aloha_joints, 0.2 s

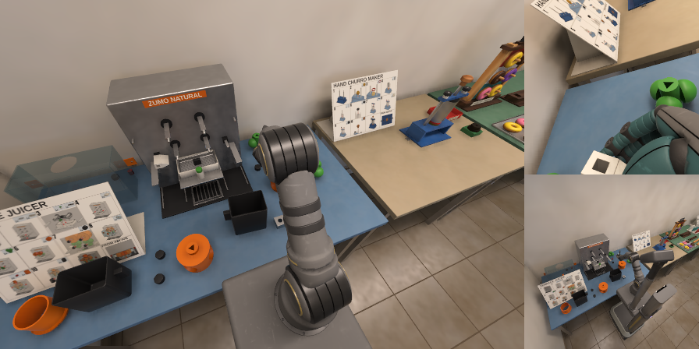R joints -3 33 -11 109 -110 22 -128, 603 -132 203, 90 6 -44, -14 -90 -42, 20, tips 13 23 105, 18 55 106, 4 56 105. Torso joints 577. Base. Camera 11 132 784, 60 -23 -77, -36 -93 0
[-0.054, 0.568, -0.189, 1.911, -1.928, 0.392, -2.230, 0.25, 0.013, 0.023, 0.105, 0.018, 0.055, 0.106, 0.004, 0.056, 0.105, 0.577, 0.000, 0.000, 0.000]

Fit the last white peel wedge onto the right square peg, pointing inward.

[-0.130, 0.436, -0.119, 2.025, -1.744, 0.509, -2.032, 0.06, 0.013, 0.032, 0.103, 0.018, 0.049, 0.104, 0.004, 0.053, 0.104, 0.577, 0.000, 0.000, 0.000]
